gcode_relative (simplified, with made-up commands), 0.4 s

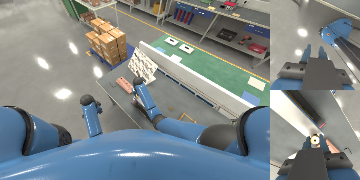R 485 -20 157, 0 0 -100, -20 98 0, 31. L 324 304 179, 0 0 -100, -60 -80 0, 30. Base. Head 0 60. Camera 97 0 928, 50 0 -87, 0 -100 0

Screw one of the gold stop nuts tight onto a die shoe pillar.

T1 G91 G1 X0.9 Y0.1 Z-3.1 A0.0 B0.0 C0.0 S0.0
